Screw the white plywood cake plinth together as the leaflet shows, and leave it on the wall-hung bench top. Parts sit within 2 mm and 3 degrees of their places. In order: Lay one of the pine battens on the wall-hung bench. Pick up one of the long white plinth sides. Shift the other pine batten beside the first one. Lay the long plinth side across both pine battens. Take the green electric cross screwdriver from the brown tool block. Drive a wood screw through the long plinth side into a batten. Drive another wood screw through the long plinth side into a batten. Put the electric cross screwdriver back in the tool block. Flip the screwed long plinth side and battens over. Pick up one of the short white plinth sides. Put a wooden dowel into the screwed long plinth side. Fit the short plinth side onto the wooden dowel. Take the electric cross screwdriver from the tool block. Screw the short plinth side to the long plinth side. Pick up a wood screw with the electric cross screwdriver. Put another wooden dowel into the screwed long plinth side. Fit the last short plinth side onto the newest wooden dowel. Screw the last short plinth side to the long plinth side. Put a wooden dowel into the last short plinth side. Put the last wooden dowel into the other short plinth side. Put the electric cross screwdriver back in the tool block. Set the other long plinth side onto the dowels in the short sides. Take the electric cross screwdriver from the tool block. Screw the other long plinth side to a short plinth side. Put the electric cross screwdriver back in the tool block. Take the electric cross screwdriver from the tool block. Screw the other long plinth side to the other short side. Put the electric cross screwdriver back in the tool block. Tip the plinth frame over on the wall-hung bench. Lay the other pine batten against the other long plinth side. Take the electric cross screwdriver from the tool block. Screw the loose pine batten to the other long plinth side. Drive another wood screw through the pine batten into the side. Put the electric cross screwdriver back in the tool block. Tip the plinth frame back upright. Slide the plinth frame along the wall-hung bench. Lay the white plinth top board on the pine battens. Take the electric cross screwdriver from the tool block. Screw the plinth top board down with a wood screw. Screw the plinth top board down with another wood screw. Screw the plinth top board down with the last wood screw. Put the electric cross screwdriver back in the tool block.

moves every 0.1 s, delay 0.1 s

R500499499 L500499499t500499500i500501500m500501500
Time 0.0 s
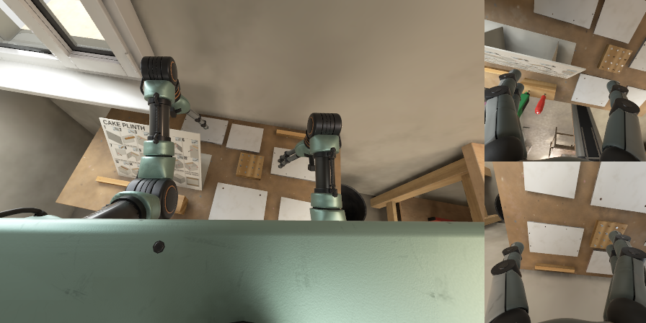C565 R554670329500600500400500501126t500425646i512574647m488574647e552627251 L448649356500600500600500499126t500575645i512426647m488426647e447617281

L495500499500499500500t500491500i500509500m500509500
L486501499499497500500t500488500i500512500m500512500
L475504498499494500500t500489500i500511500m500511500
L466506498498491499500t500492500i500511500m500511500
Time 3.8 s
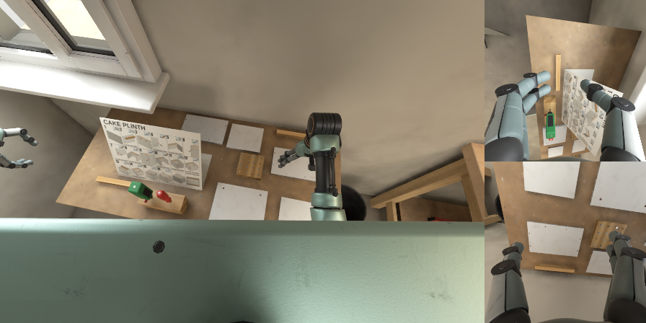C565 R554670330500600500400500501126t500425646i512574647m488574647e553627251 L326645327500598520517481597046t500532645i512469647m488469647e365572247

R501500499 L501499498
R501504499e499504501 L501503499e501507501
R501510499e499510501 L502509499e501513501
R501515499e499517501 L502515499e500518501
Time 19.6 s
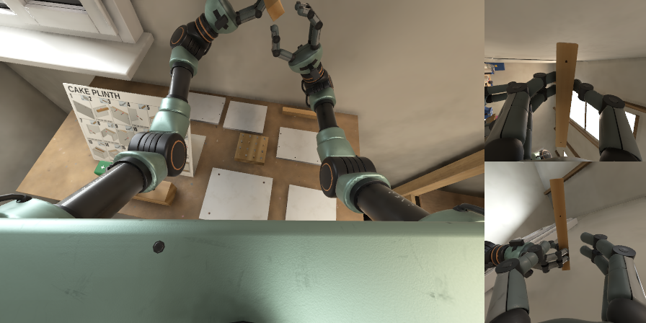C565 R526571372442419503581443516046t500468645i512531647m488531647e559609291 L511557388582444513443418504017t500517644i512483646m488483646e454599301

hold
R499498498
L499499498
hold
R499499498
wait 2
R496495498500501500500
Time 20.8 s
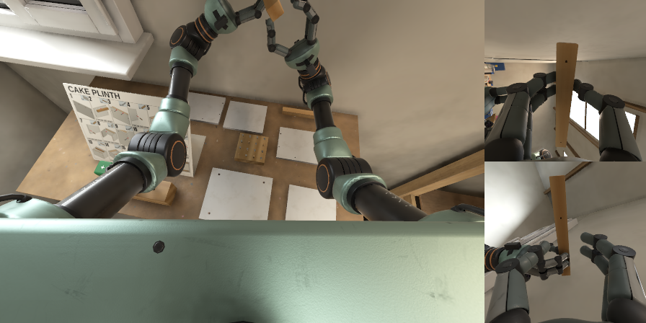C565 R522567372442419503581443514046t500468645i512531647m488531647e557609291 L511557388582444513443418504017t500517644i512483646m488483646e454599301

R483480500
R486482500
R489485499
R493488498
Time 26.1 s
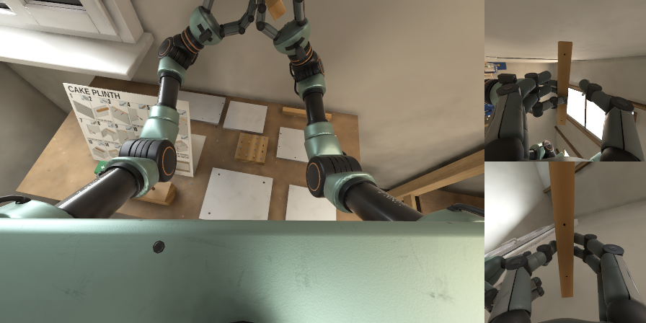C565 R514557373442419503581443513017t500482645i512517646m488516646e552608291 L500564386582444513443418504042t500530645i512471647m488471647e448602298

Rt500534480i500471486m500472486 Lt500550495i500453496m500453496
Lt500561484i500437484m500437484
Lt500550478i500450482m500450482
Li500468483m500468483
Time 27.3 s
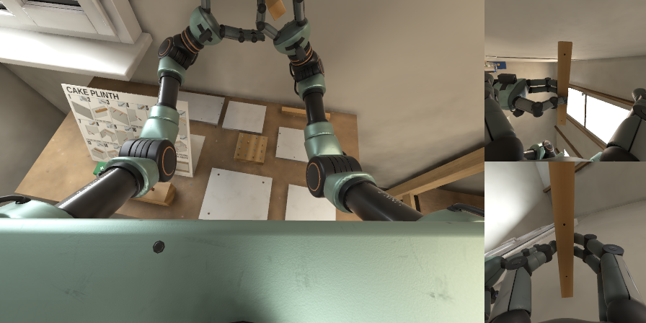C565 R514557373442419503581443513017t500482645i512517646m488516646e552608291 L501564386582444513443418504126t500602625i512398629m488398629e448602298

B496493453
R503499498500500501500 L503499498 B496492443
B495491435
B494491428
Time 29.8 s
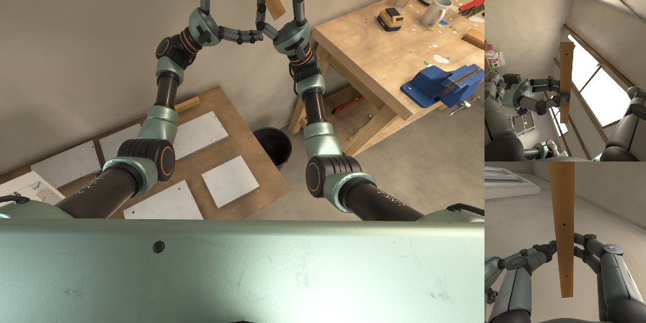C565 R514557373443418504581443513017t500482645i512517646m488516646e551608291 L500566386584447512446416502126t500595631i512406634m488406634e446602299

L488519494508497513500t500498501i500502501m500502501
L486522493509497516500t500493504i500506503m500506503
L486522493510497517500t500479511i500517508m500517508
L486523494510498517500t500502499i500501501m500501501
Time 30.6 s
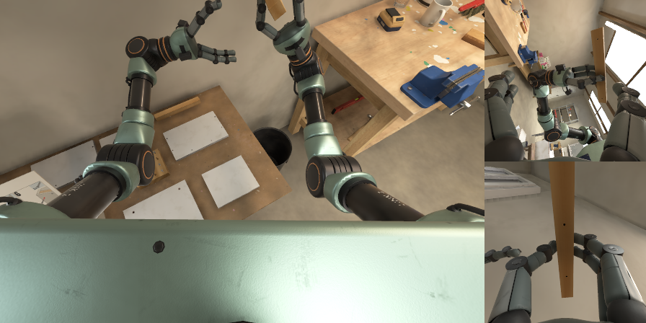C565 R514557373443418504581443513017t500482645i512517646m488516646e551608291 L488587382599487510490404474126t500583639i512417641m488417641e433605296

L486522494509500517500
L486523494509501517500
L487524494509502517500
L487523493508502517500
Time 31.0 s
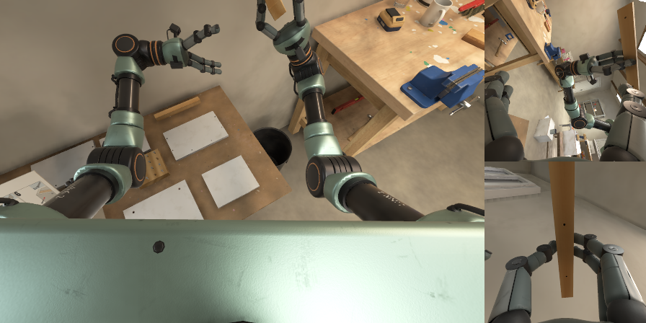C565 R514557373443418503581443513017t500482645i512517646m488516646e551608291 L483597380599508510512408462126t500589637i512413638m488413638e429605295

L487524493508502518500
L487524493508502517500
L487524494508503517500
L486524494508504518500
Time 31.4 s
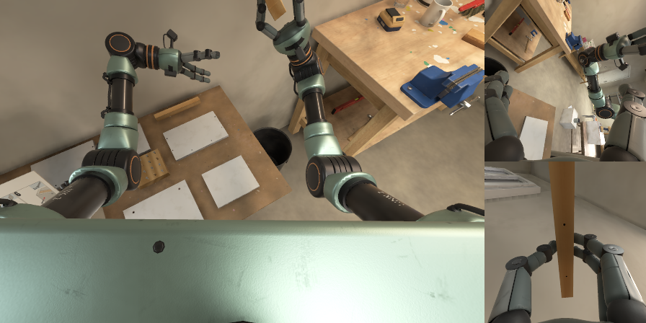C565 R514557373443418504581443513017t500482645i512517646m488516646e551608291 L477608378594531510532419451126t500589636i512413638m488413638e427606294

L487524494507504518500
L487525493507504518500
L487525493506505518500
L487525493506506518500
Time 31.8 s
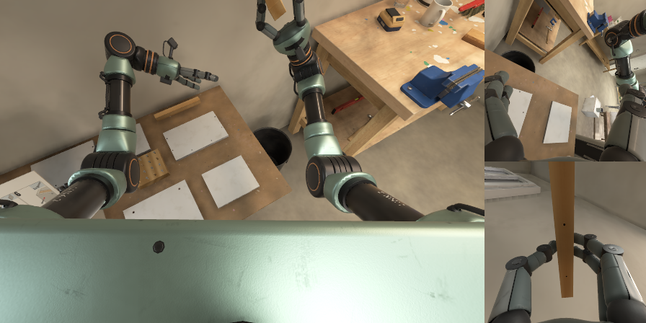C565 R514557373443418504581443513017t500482645i512517646m488516646e551608291 L471620375584554509548435441126t500589636i512413638m488412638e426607292

L487525494505506518500
L487525494505505518500
L487526493504506518500
L487526493503506518500
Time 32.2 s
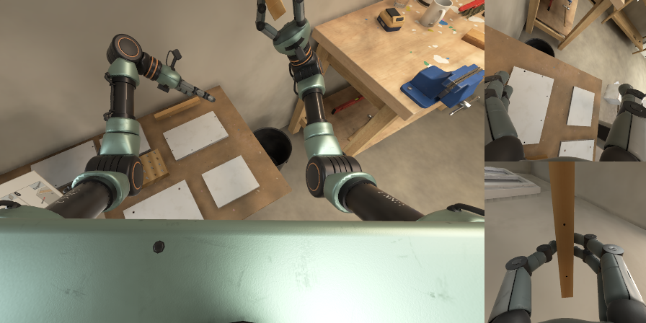C565 R514557373443418504581443513017t500482645i512517646m488516646e551608291 L463633373565575508558457431126t500589636i512413638m488412638e429609291

L487525494503507518500
L487525494503507518500
L487527493502507518500
Rt500534481m500472485 L487528493501507519500
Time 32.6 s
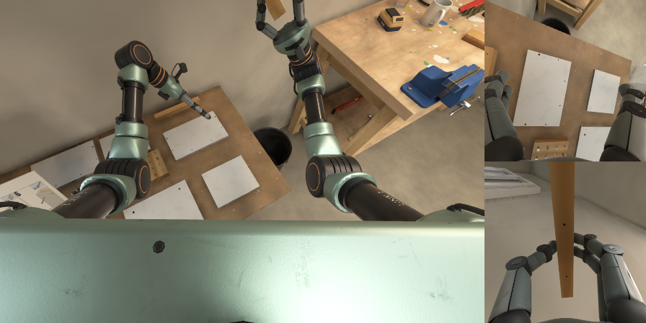C565 R514557373443418504581443513017t500482645i512517646m488516646e551608291 L458643371548588506560473425126t500589636i512413638m488412638e432610290

L488527494501507518500
L487526494500506518500
L487525494499506517500
L489522494499506515500
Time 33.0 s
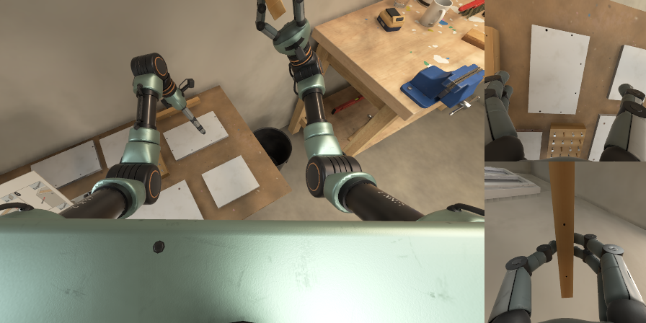C565 R514557373443418504581443513017t500482645i512517646m488516646e551608291 L451656368523597503557489418126t500589636i512413638m488412638e438612288

L491519495499505513500
L493516496499504511500
L495510497500502507500
L497506498500502505500
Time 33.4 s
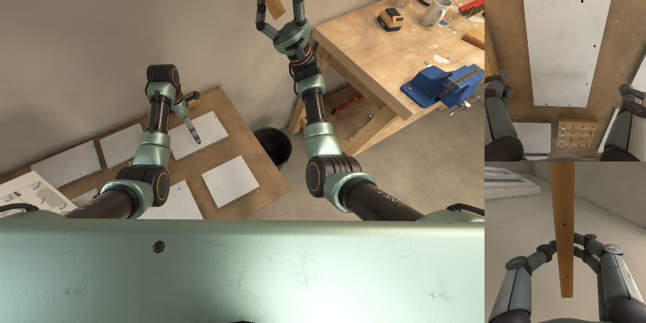C565 R514557373443418504581443513017t500482645i512517646m488516646e551608291 L447665367504600500552498414126t500589636i512413638m488412638e443613287

L498503498
hold
L500499499
hold
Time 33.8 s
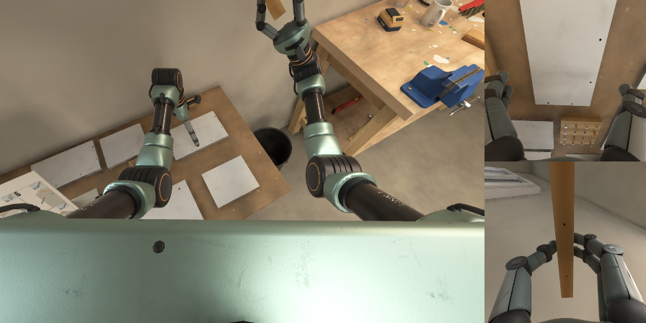C565 R514557373443418504581443513017t500482645i512517646m488516646e551608291 L446667366500600500550500414126t500589636i512413638m488412638e444613287

hold
hold
hold
L501498500
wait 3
L500506499
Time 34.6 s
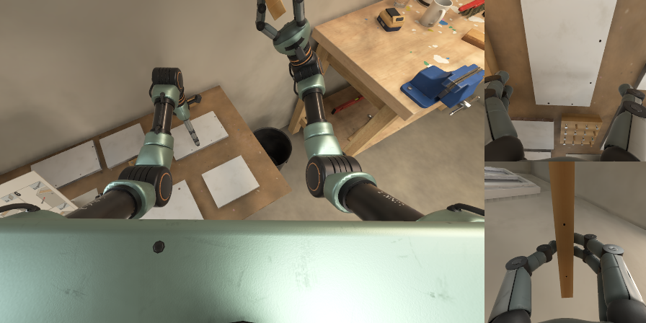C565 R514557373443418504581443513017t500482645i512517646m488516646e551608291 L446667367500600500550500414126t500589636i512413638m488412638e444613287

L500515499
L499524499
L499529499
L500528499
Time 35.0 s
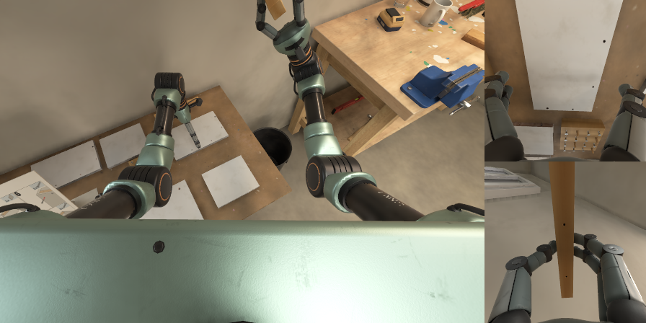C565 R514557373443418504581443513017t500482645i512517646m488516646e551608291 L446673367500600500550500414126t500589636i512413638m488412638e444613287

L500522499501500499500
L500516499
L500511498
hold
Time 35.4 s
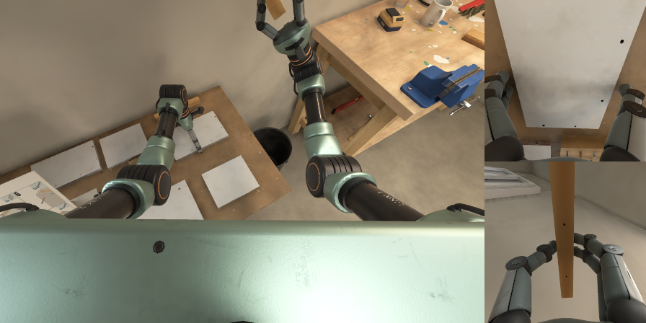C565 R514557373443418504581443513017t500482645i512517646m488516646e551608291 L446683367501600500550500414126t500589636i512413638m488412638e443612288

hold
hold
hold
Lt500492506i500509506m500509506
Lt500489508i500512508m500512508
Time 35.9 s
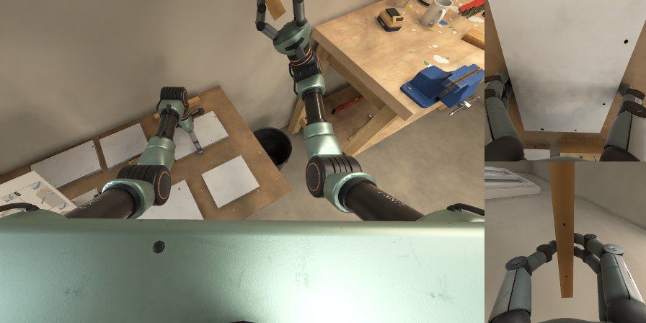C565 R514557373443418504581443513017t500482645i512517646m488516646e551608291 L446684367501600501550500414126t500589637i512412638m488412638e443612288

Lt500488507i500512507m500512507
Lt500483507i500514506m500514506
Lt500465510i500527508m500527508
Lt500448509i500541509m500541509
hold
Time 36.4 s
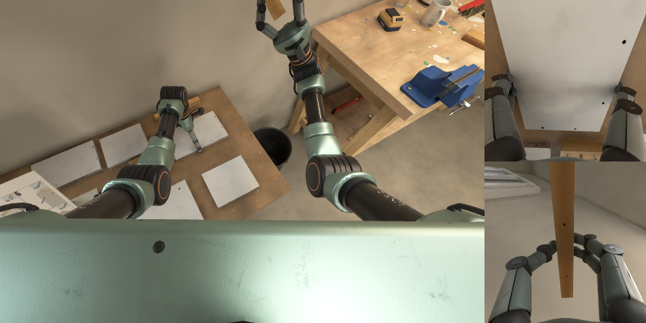C565 R514557373443418503581443513017t500482645i512517646m488516646e551608292 L446684367501600501550500414126t500581642i512420643m488419643e443612288

L500502498t500447508i500542509m500542509
L500501498
Lt500447508
hold
Lt500449508i500541509m500541509
Lt500452509i500539509m500538509
Lt500454509i500536509m500536509
Lt500460509i500531508m500531508
Lt500465509i500528508m500528508
Lt500468509i500526508m500526508
L500497498t500464509i500529508m500528508
L500490498t500459509i500533509m500533509
L500481499t500456509i500535509m500535509
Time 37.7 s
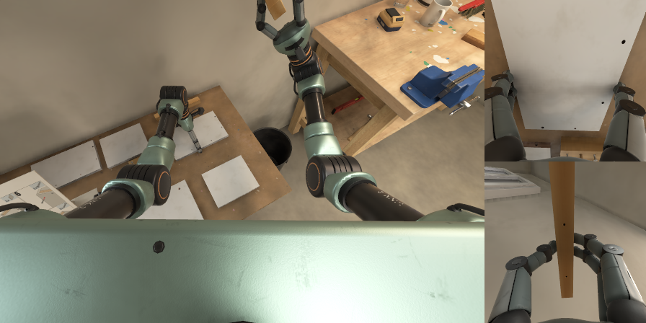C565 R514557373443418504581443513017t500482645i512517646m488516646e551608291 L446683367501600500550500414126t500582642i512419643m488419643e443613287

L501475500t500453509i500537509m500537509
L501476499i500538509m500538509
L500481499
L500488499
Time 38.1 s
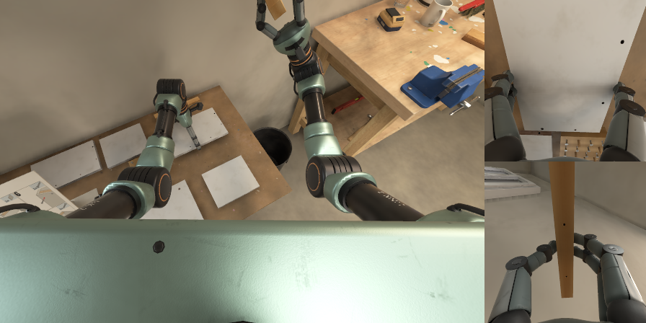C565 R514556373443418503581443513017t500482645i512517646m488516646e551608291 L446675367501600501550500414126t500581642i512420643m488419643e443613286

hold
hold
Lt500454509i500537509m500536509
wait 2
L500489497503501500500t500455509i500536509
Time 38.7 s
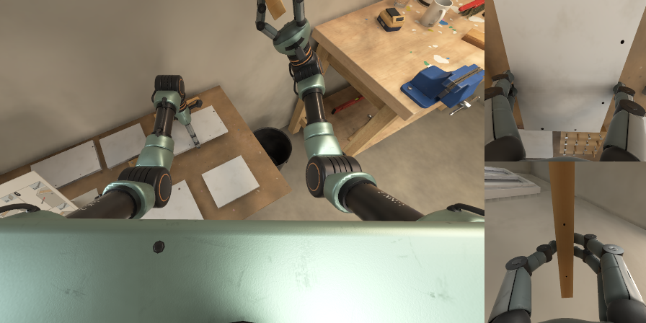C565 R514557373443418504581443513017t500482645i512517646m488516646e551608291 L446673367501600500550500414126t500582642i512420643m488420643e443613286

L499479495506501501500
L498468493509502501500
Rt500533482i500471485m500471485 L497459491512502500500
L496451489515503500500
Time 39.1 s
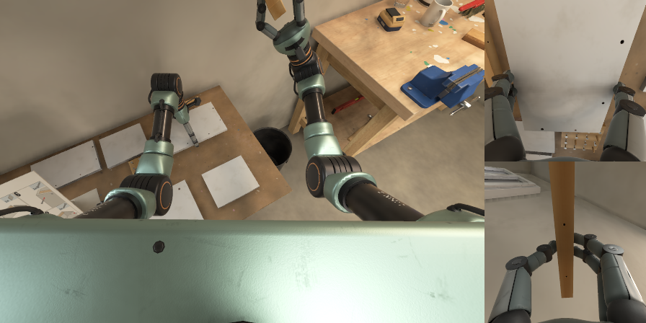C565 R514557373443418504581443513017t500482645i512517646m488516646e551608291 L445665365500600508549507413126t500582642i512420643m488420643e444617281

L495448487516503501500
L496445487517503501500
L496443488517503501500
L496444488517503501500
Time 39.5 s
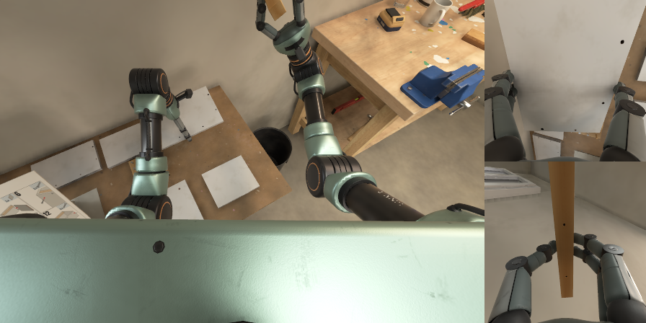C565 R514557373443418503581443513017t500482645i512516646m488516646e551608291 L443644361500595531545528415126t500582642i512420643m488420643e444622271

L496445488517503501500
L496444488517503501500
L495444488517503501500
L495450489516503501500
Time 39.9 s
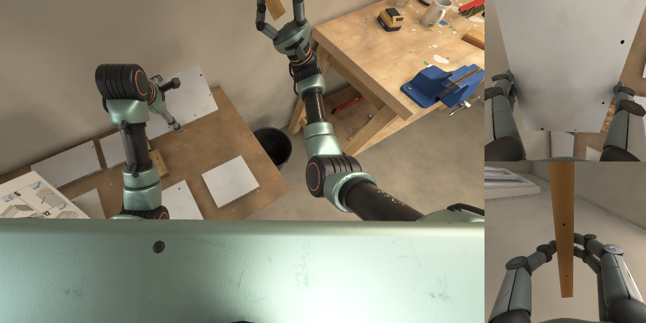C565 R514557373443418503581443513017t500482645i512516646m488516646e551608291 L442620357500584554541549423126t500582642i512420643m488420643e441624266

L496455490514503501500
L497461491512502500500
L498469493509501500500t500456509i500535509m500535509
L499477495507501500500
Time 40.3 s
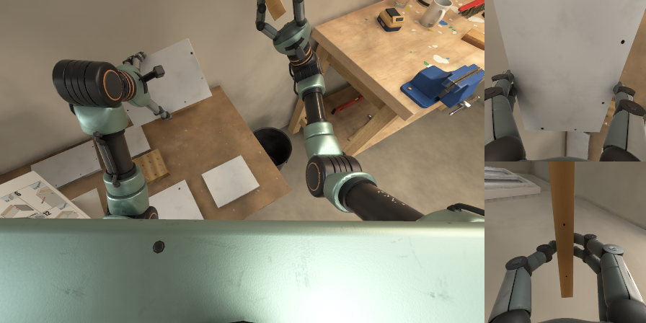C565 R514557373443418503581443513017t500482645i512516646m488516646e551608292 L440601354502571570537565434126t500582642i512420643m488420643e434624266

L500485496505501500500
L500491497
hold
hold
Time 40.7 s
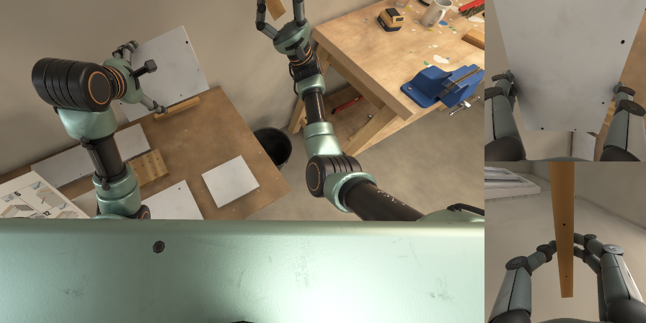C565 R514557373443418504581443513017t500482645i512516646m488516646e551608292 L439594352502566575536570438126t500582642i512420643m488420643e431623266

hold
B499501503
B498502513
B495504526
B492507540
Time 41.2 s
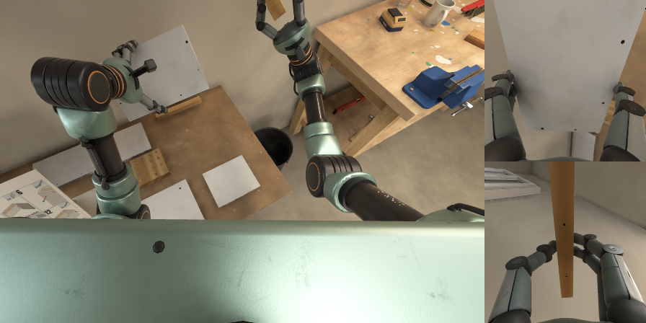C565 R514557373443418504581443513017t500482645i512516646m488516646e551608291 L439594352502566575536570438126t500582642i512420643m488420643e430623266

B489509552
B487511563
B486511570
B485512575
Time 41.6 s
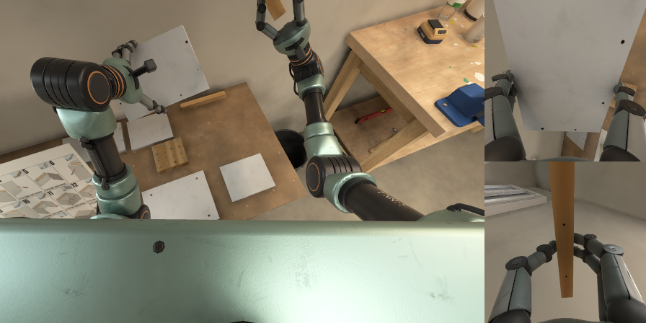C565 R514557373443418503581443513017t500482645i512516646m488516646e549608292 L439594352502566575536570438126t500582642i512420643m488420643e429623263

B484512575
B484512575
B486511569
B488510562
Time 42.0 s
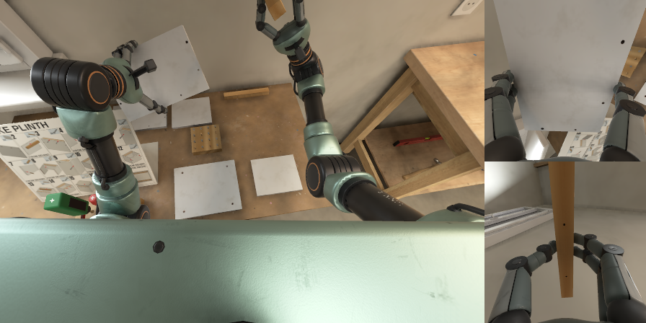C565 R514557373443418503581443513017t500482645i512516646m488516646e552608291 L439594352502566575536570438126t500582642i512420643m488420643e431623266

B489509553
B491507543
B494505529
B498502514
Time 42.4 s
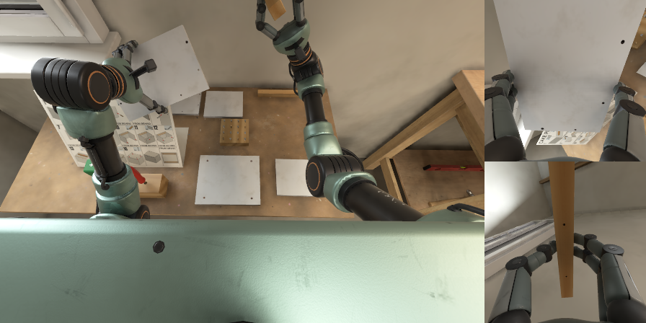C565 R514557373443418503581443513017t500482645i512516646m488516646e552608292 L440594353503566575536570438126t500582642i512420643m488420643e431623267

hold
hold
hold
hold
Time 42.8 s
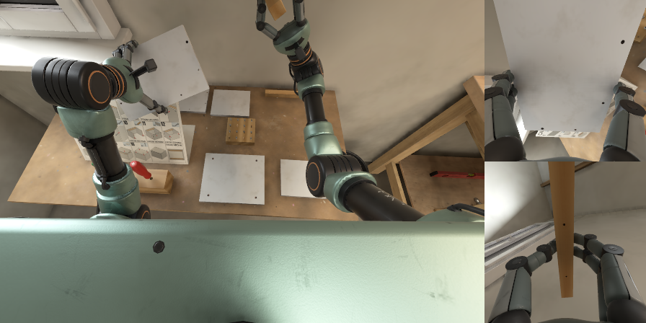C565 R514557374443418504581443513017t500482645i512516646m488516646e551608291 L439594353502566575536570438126t500582642i512420643m488420643e431623266

hold
hold
hold
hold
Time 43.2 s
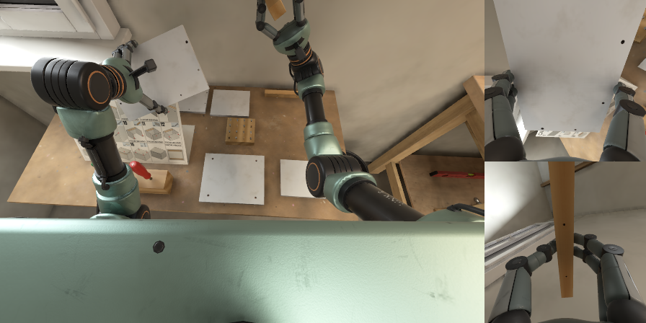C565 R514557373442418504581443513017t500482645i512516646m488516646e552608292 L439594352502566575536570438126t500582642i512420643m488420643e431623267

R503503498498501498500
R505508497496501495500
R508514496493502493500
R509518496491503491500
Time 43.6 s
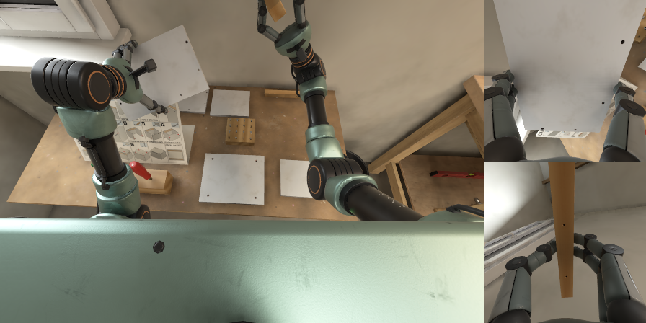C565 R515559373440421507579441514017t500482645i512516646m488516646e553610289 L439594352502566575536570438126t500582642i512420643m488420643e431623266

R511523495489503488500
R512524495489503487500
R513526496488504487500
R513526496488504487500
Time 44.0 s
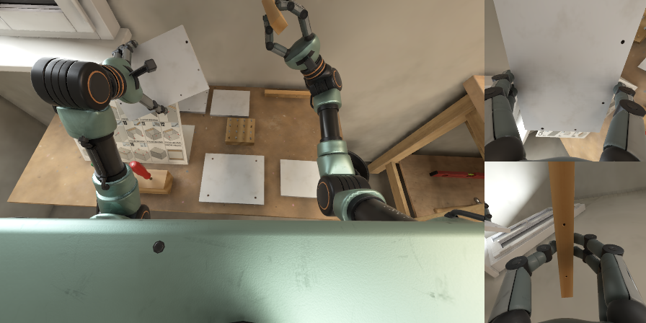C565 R519568372428433521570431521017t500482645i512516646m488516646e560616281 L439594352502566575536570438126t500582642i512420643m488420643e431623267

R512526496488504486500
R512526496487504486500
R511525496487504487500
R511525496488504487500
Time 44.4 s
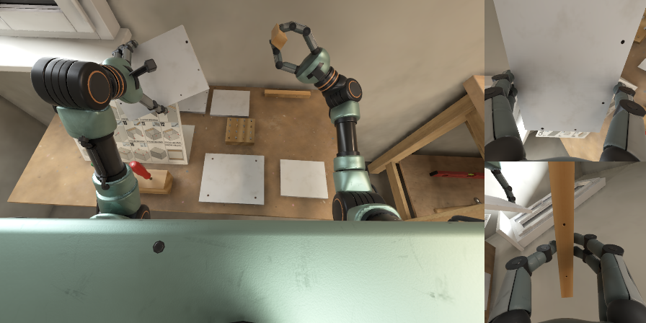C565 R523581372419454536556423530017t500482645i512516646m488516646e569620272 L439594353502566575536570438126t500582642i512420643m488420643e431623267

R511525496488503487500
R512526496487503486500
R512525496487504486500
R511525496488504486500
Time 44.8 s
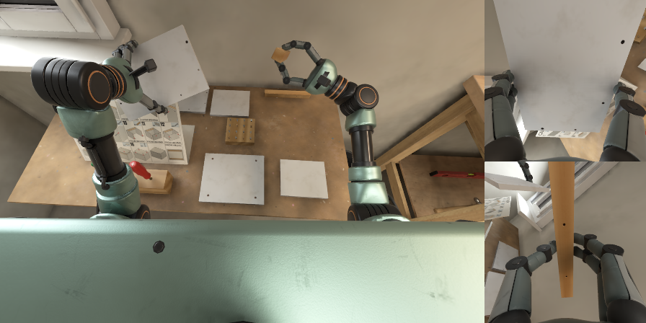C565 R528593371414479546543420543017t500482645i512516646m488516646e577621266 L439594353502566575536570438126t500582642i512420643m488420643e431623267

R510525497488504487500
R510526497487504486500
R511526497487504486500
R511524497488503486500
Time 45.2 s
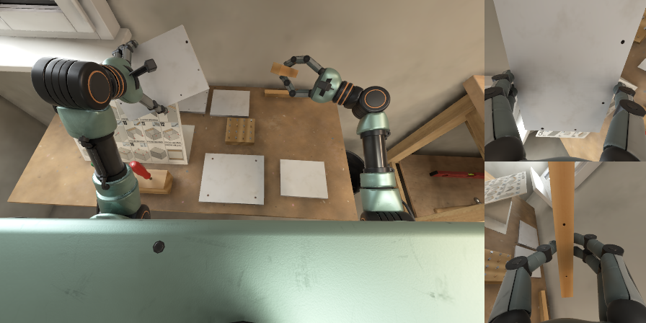C565 R533606370416509553528423557017t500482645i512516646m488516646e584621262 L439594353502566575536570438126t500582642i512420643m488420643e431623267

R511525497488503486500
R510525497488504486500
R510525497487504487500
R510525497487504487500
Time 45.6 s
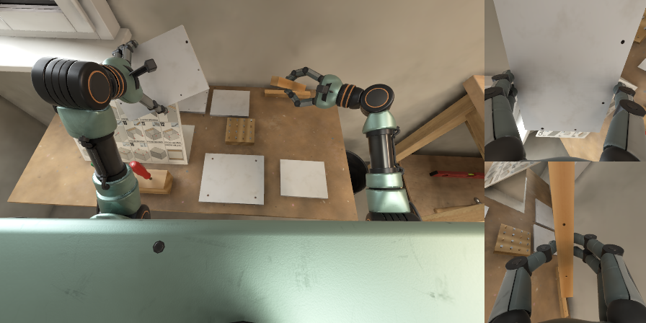C565 R538618369423535554516430569017t500482645i512516646m488516646e585620262 L439594353502566575536570438126t500582642i512420643m488420643e431623267

R510526497487504486500
R509525498488504486500
R509525498488503486500
R510525497487503486500
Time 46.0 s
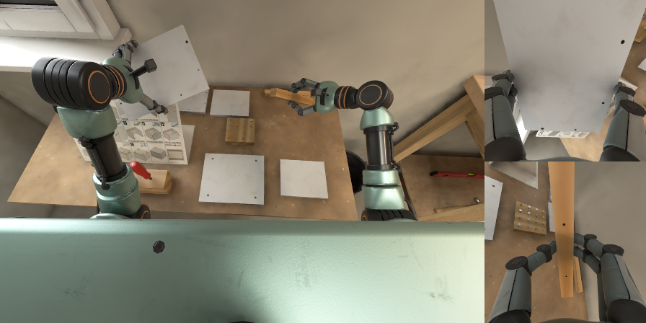C565 R542629369434556550509440579017t500482645i512516646m488516646e582621264 L439594353502566575536570438126t500582642i512420643m488420643e431623267

R510525497487504486500
R510526498488504486500
R509525498488504486500
R509526498487504486500
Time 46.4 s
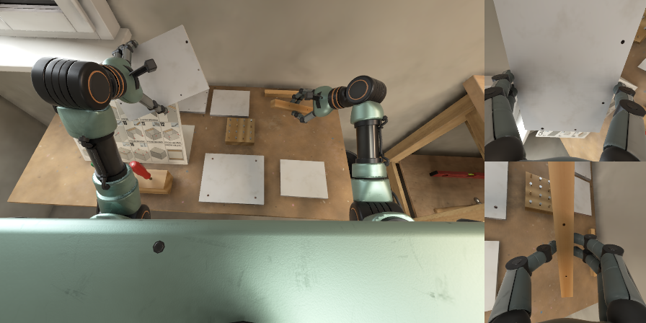C565 R547641368450576541503455589017t500482645i512516646m488516646e576621268 L439594353502566575536570438126t500582642i512420643m488420643e431623267

R509526498487504486500
R509526498488504486500
R509525499488503486500
R510526498487503486500
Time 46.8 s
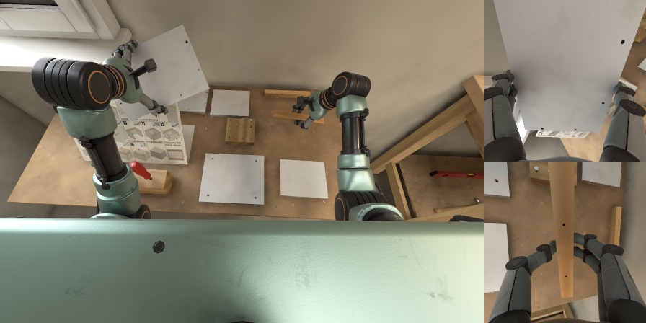C565 R551653367469591527501472596017t500482645i512516646m488516646e568619274 L439594353502566575536570438126t500582642i512420643m488420643e431623267

R509525499488504487500
R509524499489504487500
R508523498490503488500
R506522498492502491500
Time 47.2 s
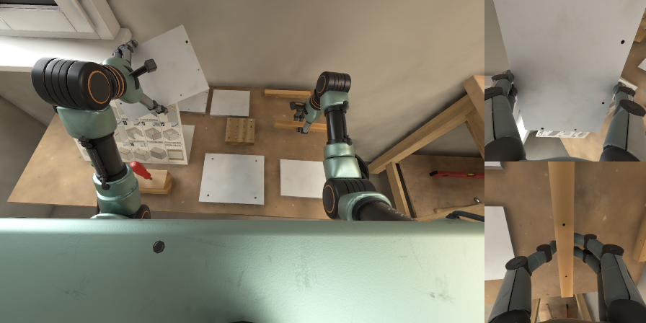C565 R556666367491599509502492600017t500482645i512516646m488516646e560615283 L439594352502566575536570438126t500582642i512420643m488420643e431623267

R504523498495502494500
R502524499498501496500
R501523498
R501517499
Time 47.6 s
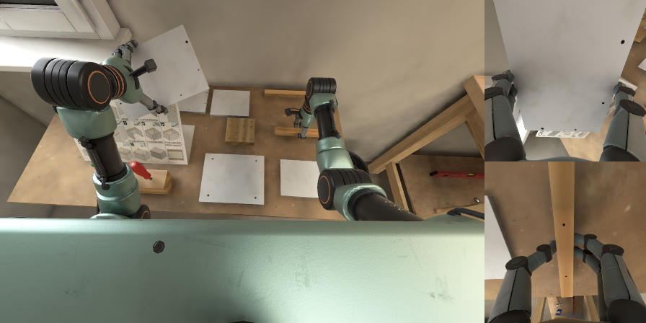C565 R558676366499600502504498600017t500482645i512516646m488516646e559614285 L439594352502566575536570438126t500582642i512420643m488420643e431623267

R501512499
R500507499
R500503499
hold
